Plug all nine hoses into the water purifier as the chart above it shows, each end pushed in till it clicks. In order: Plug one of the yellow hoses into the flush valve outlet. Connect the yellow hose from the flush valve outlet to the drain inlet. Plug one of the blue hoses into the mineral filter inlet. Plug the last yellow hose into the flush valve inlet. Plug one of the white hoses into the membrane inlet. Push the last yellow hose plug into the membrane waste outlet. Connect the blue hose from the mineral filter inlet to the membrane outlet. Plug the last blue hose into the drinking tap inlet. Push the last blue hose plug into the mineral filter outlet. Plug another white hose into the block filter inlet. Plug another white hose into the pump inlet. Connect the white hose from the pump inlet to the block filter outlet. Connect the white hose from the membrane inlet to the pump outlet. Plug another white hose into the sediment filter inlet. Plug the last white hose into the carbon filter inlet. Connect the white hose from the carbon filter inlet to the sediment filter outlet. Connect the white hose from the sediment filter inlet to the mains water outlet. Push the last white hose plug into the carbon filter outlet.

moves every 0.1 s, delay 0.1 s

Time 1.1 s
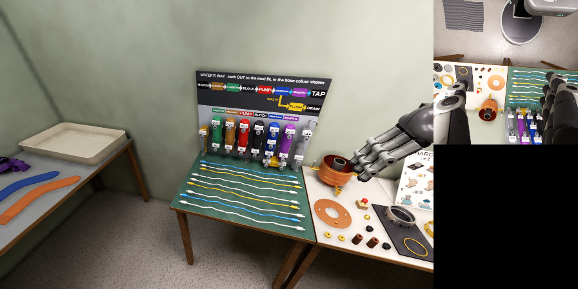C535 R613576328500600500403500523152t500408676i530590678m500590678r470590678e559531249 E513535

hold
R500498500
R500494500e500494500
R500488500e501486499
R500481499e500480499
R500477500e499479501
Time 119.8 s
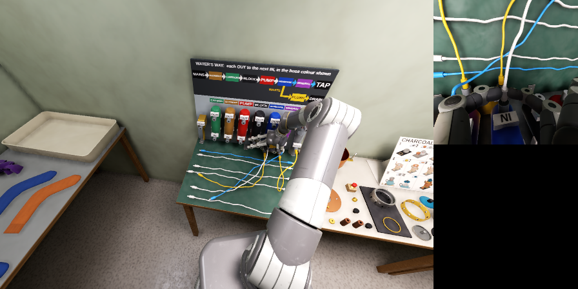C548 R579710426482597514404479520007t500482656i530626656m500512660r470627655e578579341 E492548

R501499507
hold
hold
hold
R500499502t500504498m500493497
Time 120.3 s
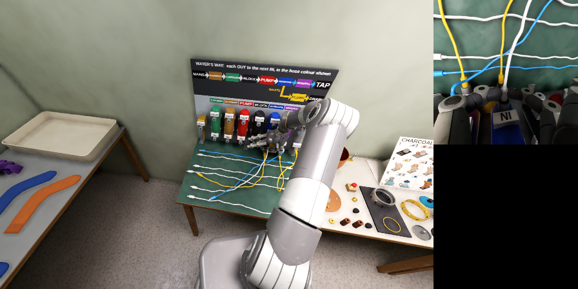C548 R579710427482597514404479520007t500482656i530626656m500512660r470627655e578580342 E492548

R500500499502500500500t500501500m500499500
R500503497506500499500t500499500m500501500
R500505494510501498500t500497500m500502500
R500506492513501498500t500496499m500503499
R499506492513501498500t500494500m500507499
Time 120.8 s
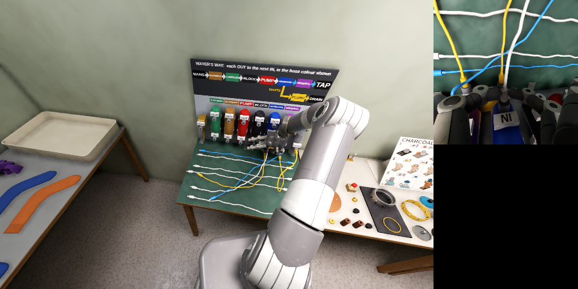C548 R579711425484596525404479518012t500479657i530626656m500514661r470627655e580576338 E492548

R500503495508501499500i500499501m500508499r500499501
Rt500499501
Rt500501501m500502500r500498501
Rm500499501r500499501
Rt500506501m500497501
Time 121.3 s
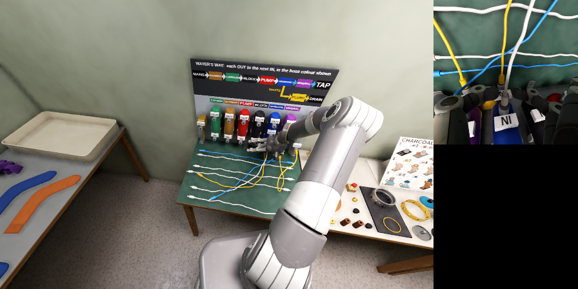C548 R579712424486593534404479517023t500476657i530625656m500522659r470625657e584574334 E492548

Rm500495500
Rm500495500
Rt500503500m500495500
Rt500503500m500495500
Rt500503500m500496500
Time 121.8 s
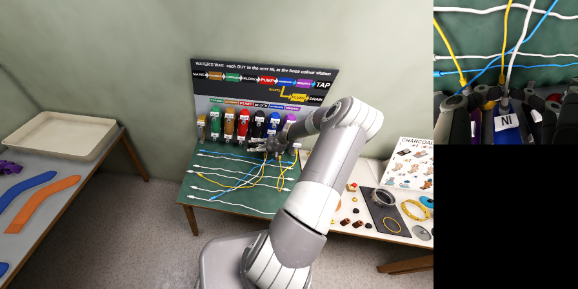C548 R579712424486593534404479517011t500481658i530625657m500516660r470625657e584574334 E492548

Rt500501500m500499500
Rt500504497i500497502m500491495r500498502
Rt500507495i500493506m500487492r500493506
Rt500506495i500493506m500488493r500491508
Rt500506497i500492506m500490495r500492507
R501499502i500492506r500492506
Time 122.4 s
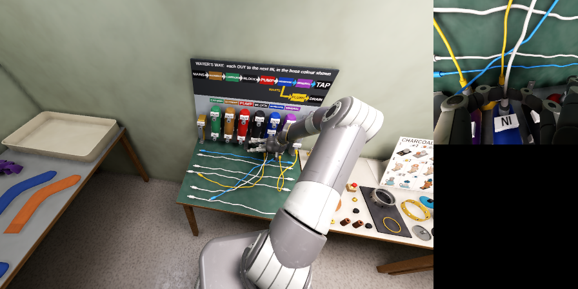C548 R578712423486593534404479517003t500484657i530620661m500510658r470619662e584574334 E492548

R501498505i500492506r500492506
R501497508t500506497i500492505r500494504
R501497510i500492505m500490495
R501497513t500507497i500492505
R502497514i500492505m500489495r500497502
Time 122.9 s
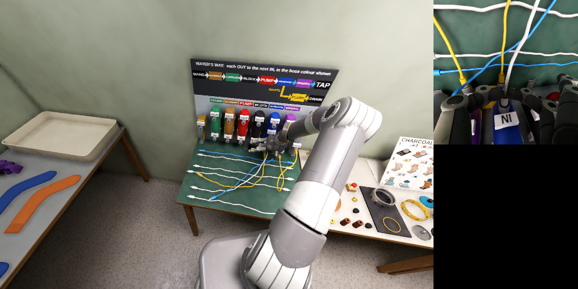C548 R579711425485593534404479517003t500484657i530607670m500510658r470608670e583575335 E492548

R502495516
R502494519
R503494520t500506497i500499500m500490495r500499500
R503494518
R502496510m500491496r500499500
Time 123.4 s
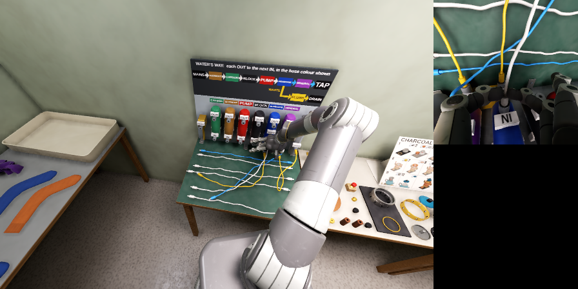C548 R579712427485593533404478518003t500484657i530599675m500511658r470605672e583576337 E492548

R501498501t500507497i500498501m500490495r500496502
R500499498i500497501r500495503
R500500496
Rt500506497i500497501m500491496r500497501
R499500497m500492496
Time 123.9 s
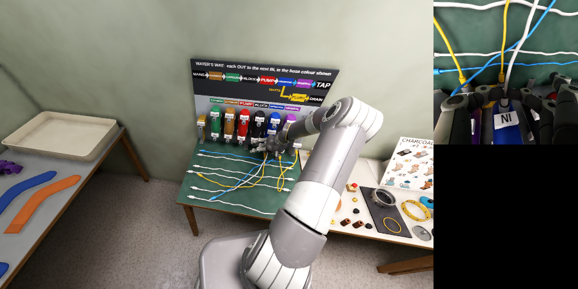C548 R579712425486593535404479517003t500484657i530596676m500511659r470600674e584574334 E492548

Rt500505498m500493497
Rt500504498m500494497r500496502
Rm500495498r500495502
Rt500503498r500496502
Rt500503499i500502499m500496499r500498501
Rt500500499i500509496m500500499r500505497
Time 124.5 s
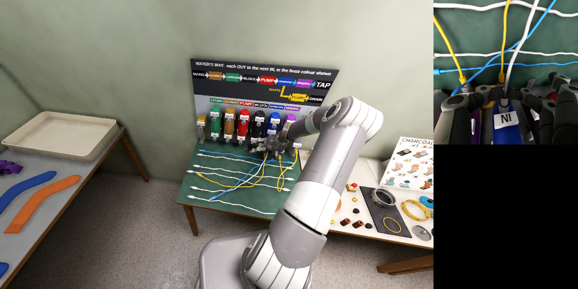C548 R579711425486593534404479517003t500484658i530595676m500511660r470599674e584574334 E492548

Rt500495500i500519489m500506500r500512493
Rt500492500i500518489m500511500r500520487
Rt500492500i500516489r500519487
Ri500513490r500513490
Ri500510492r500508494
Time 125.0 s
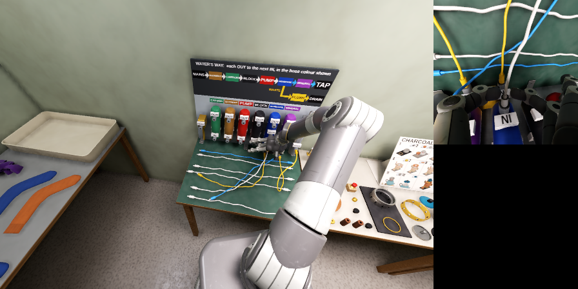C548 R579711424486593534404479517019t500478658i530615665m500520660r470617663e584574334 E492548

hold
R500498499
R499489493500499500500
R497479488500497500500
R488476485499491499500
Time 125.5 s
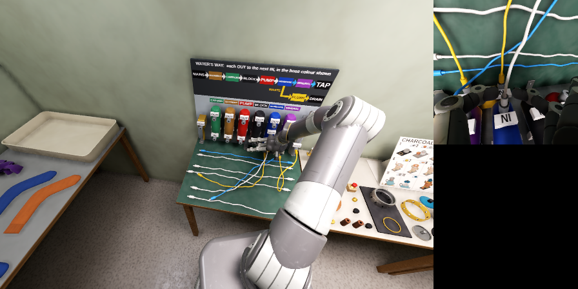C548 R578710422485593534404479516023t500475657i530625657m500522660r470625657e584572333 E492548

R476481485498486499500
R465489487498483499500
R459496488498483499500
R455501489498483499500e485495507
R453505489498483498500
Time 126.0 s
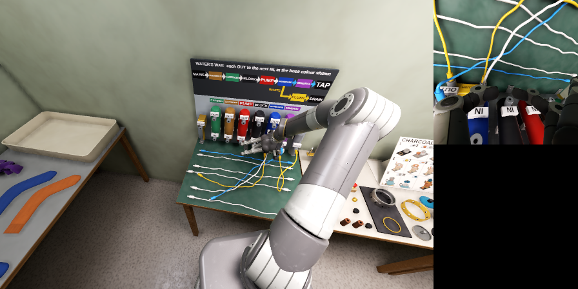C548 R564701415480594528402481492023t500475657i530625657m500522660r470625657e581564328 E492548

R452507489498483498500
R452508490499484499500
R453509490499484499500
R452509490499484499500
R452509490499484498500
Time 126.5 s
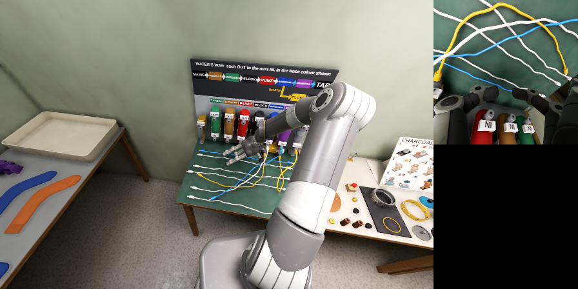C548 R538705409475595518409484462023t500475657i530625657m500522660r470625657e571564335 E492548

R453509490499484498500
R453509490499485499500
R453510490499485499500
R452510490500484498500
R452509491500484498500
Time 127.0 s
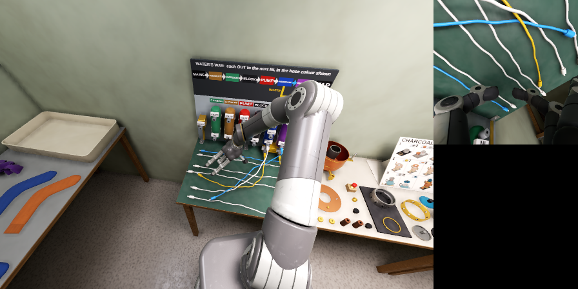C548 R511711403474596509424485437023t500475657i530625657m500522660r470625657e559568342 E492548

R452509490500485498500
R453510490500485498500
R452510490500484498500e466510510
R454509491500485499500e467510508
R465507493501489499500e476508506
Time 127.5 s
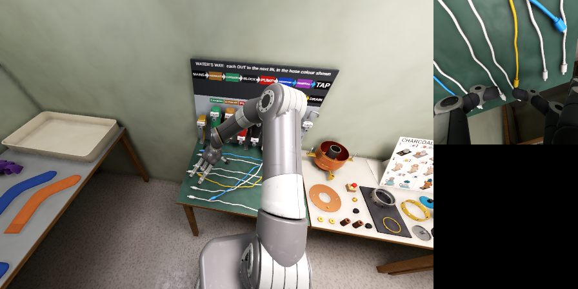C548 R485716398477597501446488417023t500475657i530625657m500522660r470625657e541573349 E492548

R478504495501493499500e486506504
R489502497500496500500e493503502
R495501499
R498500500
hold
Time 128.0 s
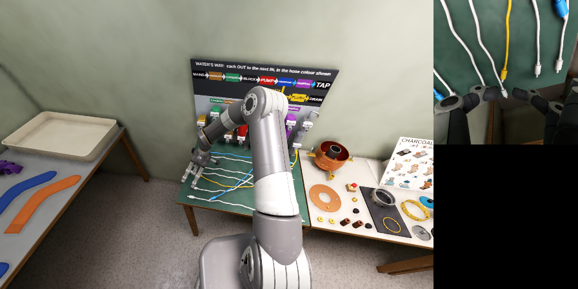C548 R473719395478598499457489410023t500475657i530625657m500522660r470625657e533576351 E492548

R500500500500499500500
hold
hold
hold
R503509496500499500500
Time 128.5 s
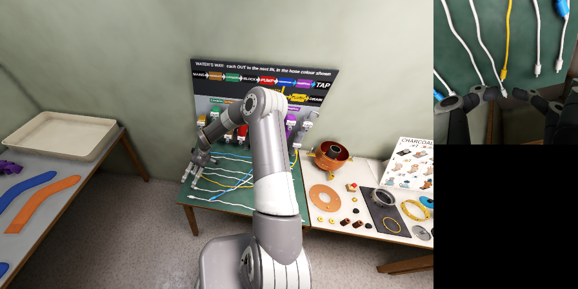C548 R473719395478598498458489410023t500475657i530625657m500522660r470625657e533576351 E492548

R505520493500497500500
R505525493
R503523495500499500500
R501518496500498500500
R501512498501497500500
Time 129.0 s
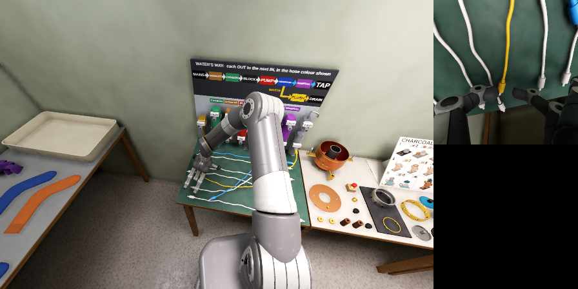C548 R475729392478598497461489409023t500475657i530625657m500522660r470625657e533582354 E492548

R499507497
R498505495500499500500
R498507496
R500509499
R500508499t500500501
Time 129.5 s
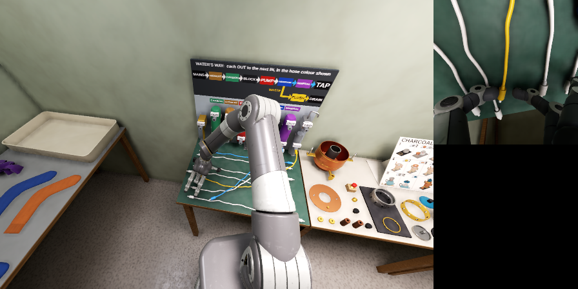C548 R474733391478598498464490407023t500476656i530625657m500522660r470625657e532585355 E492548

R500507498
Rt500498503
Rt500498504
hold
Rt500497505
Rt500502504m500496500
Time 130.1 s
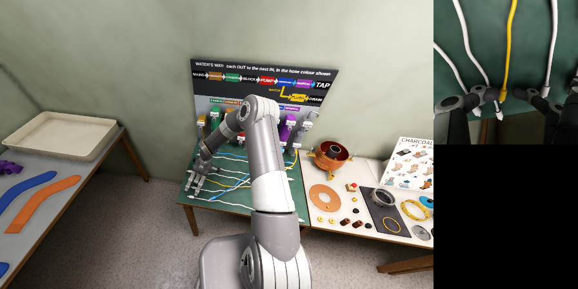C548 R474733392479598499464491407022t500477656i530625657m500522660r470625657e531585355 E492548

Rt500503502m500495500
Rm500495500
Rt500498501m500495500
Rm500495500
R499507496m500495500
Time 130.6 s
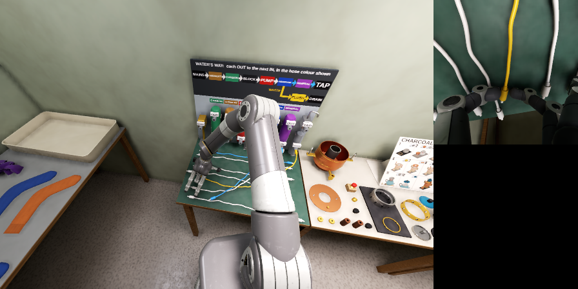C548 R475733392479598499464491407015t500479656i530625657m500517660r470625657e531585355 E492548

Rt500498502m500495500
Rm500495500
Rt500500502m500499499
Rt500508499i500496503m500488493r500497503
Rt500515494i500493506m500477484r500493506
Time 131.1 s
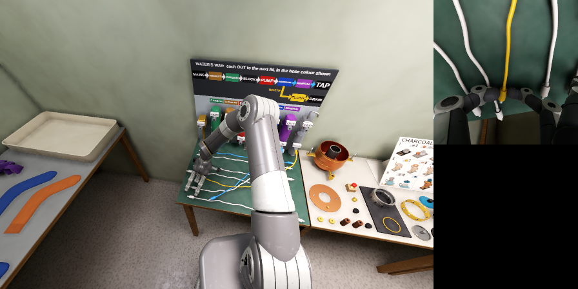C548 R474734392479598499464491407011t500477656i530625657m500511660r470625657e531585356 E492548

Rt500520491i500493506m500471478r500493506
R499506496t500520490i500492506m500471478r500492506
R499503496t500521490i500492506m500471479r500492506
R499498496i500492506r500492506
R499492497t500521489i500492505m500470478r500492505
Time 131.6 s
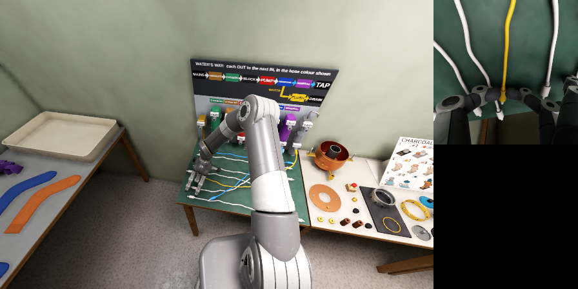C548 R475733392479598499464491407006t500479656i530614665m500509659r470615665e531585355 E492548

R499486498t500521488i500492505m500469477r500492505
R500485500t500521488i500492505r500492505
R501489500i500492505r500492504
R500495500
hold
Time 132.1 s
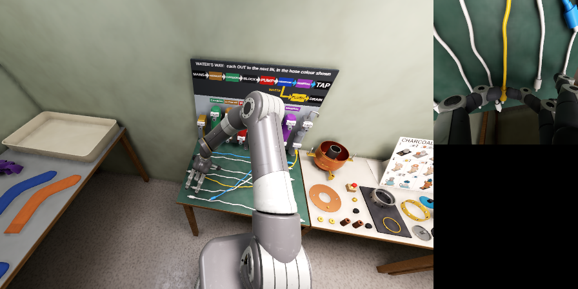C548 R475727391478598497464489407006t500481658i530602673m500510660r470603673e533581353 E492548

Ri500499500m500468475r500495502
hold
hold
Ri500498501
Ri500508495r500508496
Ri500519488r500519489
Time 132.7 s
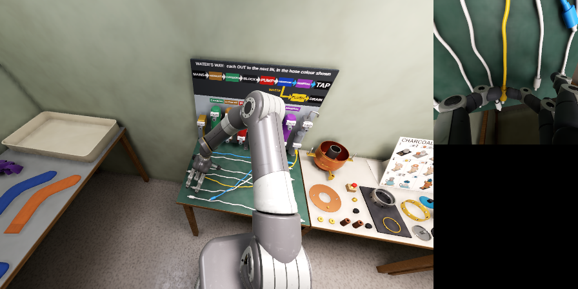C548 R474727391478598497464489407006t500481658i530599675m500510661r470595676e533580353 E492548

Rr500519489
Ri500518487r500518488
Ri500513490r500514489
Rr500511491
hold
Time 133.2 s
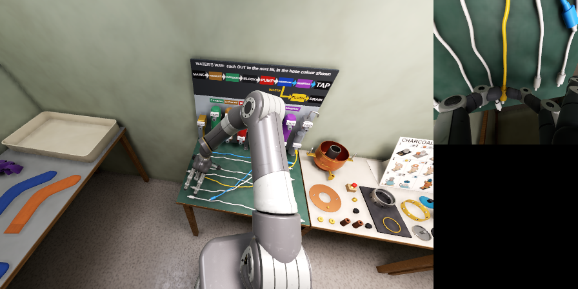C548 R474727391478598497464489407006t500481658i530625657m500510661r470622659e533580353 E492548

hold
hold
hold
R510490502500504500500
R521480505500508500500
R532472507499510501500
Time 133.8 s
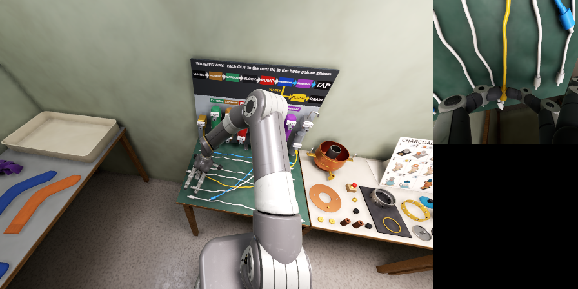C548 R478724391478598498460489409006t500481658i530625657m500510661r470627655e535579352 E492548

R538468508499513501500
R543469510499515500500
R545473510499516500500
R547478510499516500500
R549481510498517500500
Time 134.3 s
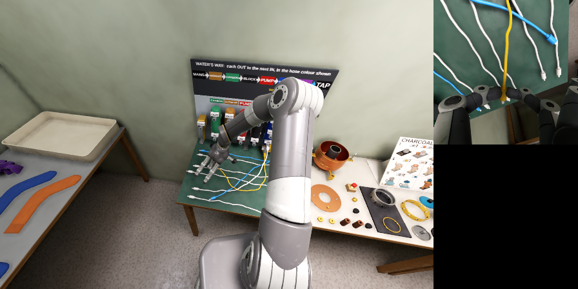C548 R500708397478597503437488423006t500481658i530625657m500510661r470627655e549566343 E492548

R549483511498517500500e521488484
R549485512499517501500e519490485
R550486512499517501500
R552487512499518500500
R551487511499518500500
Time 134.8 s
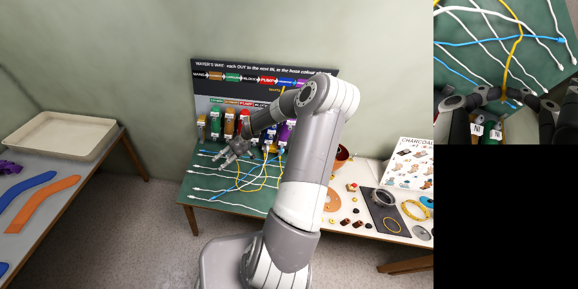C548 R527699403478597508416485448006t500481658i530625657m500510661r470627655e561559335 E492548

R550488511499517500500
R551488511500517500500
R551487512500518501500
R550487511499518501500
R550488511499517500500
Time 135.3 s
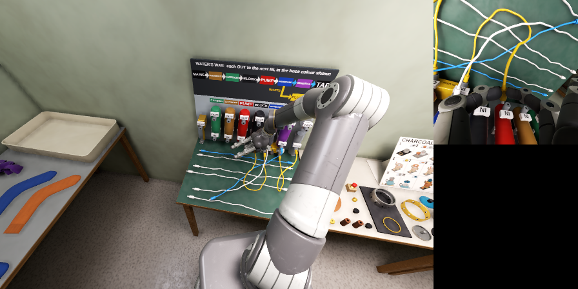C548 R555692409480597514403483480006t500481658i530625657m500510661r470627655e570557328 E492548

R550489513500517500500
R546490515500516501500
R531496516500510500500
R514502516500504500500
R503504511
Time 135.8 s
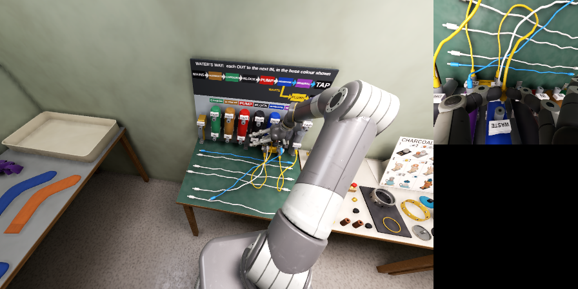C548 R577688417483597518402482506006t500481658i530625657m500510661r470627655e576560327 E492548

R501502506
hold
hold
hold
R501499505500500499500
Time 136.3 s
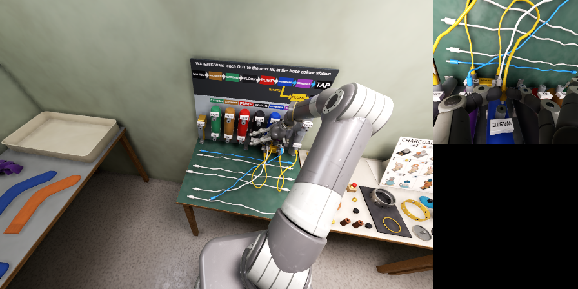C548 R578689419484597518402482506006t500481658i530625657m500510661r470627655e577562329 E492548

R503497509
R502498509
R501500507
R500501505
R500502504
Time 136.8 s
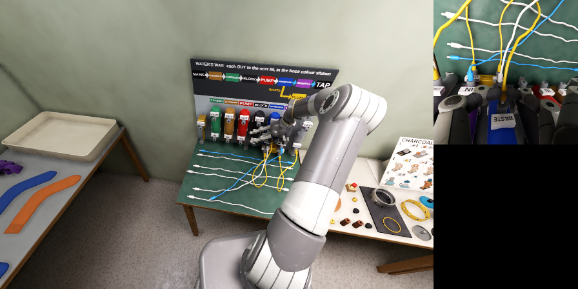C548 R579688423484597518402483506006t500481658i530625657m500510661r470627655e576564331 E492548

R500502503
R500501503
R500500503
R501500503
hold
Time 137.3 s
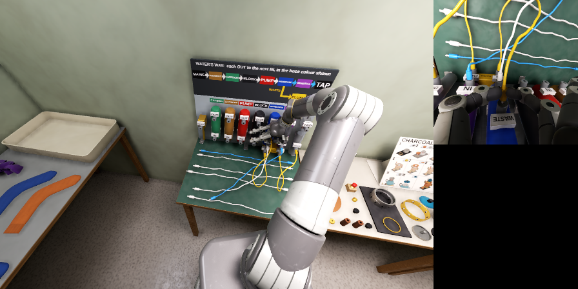C548 R579689425484597518402483506005t500481658i530625657m500510661r470627655e576565333 E492548

hold
R501499503
hold
R501499505
R501498507
R502498508
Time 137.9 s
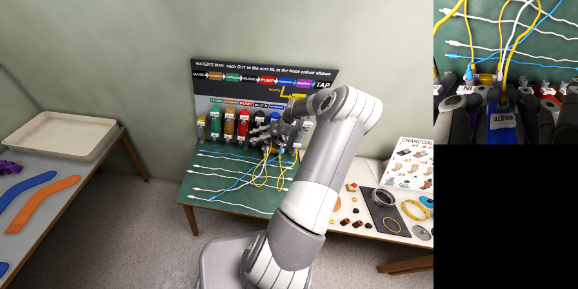C548 R579689425484597518402483506005t500481658i530625657m500510661r470627655e576566333 E492548

R502498509
hold
hold
R501498509499502500500
R500497510497504500500
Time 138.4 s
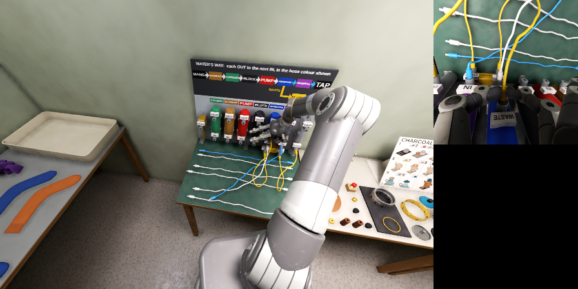C548 R579689426484597518402483506006t500481658i530625657m500510661r470627655e576566334 E492548

R500497510497503499500
R501497510
Rr500505495
hold
hold
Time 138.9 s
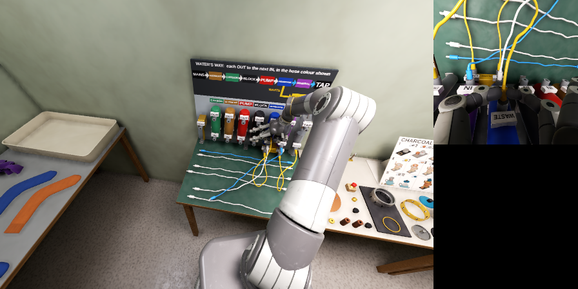C548 R579689427485598516402483509006t500481658i530625657m500510661r470626656e575567336 E492548

R500499505t500511494i500501499m500482489r500502498
R500500501500502500500t500499500i500501500m500499500r500499501
R499502498504504500500t500498500m500501500
R499504496508506499500t500497500m500502500
R499506494510507499500t500496500m500503500
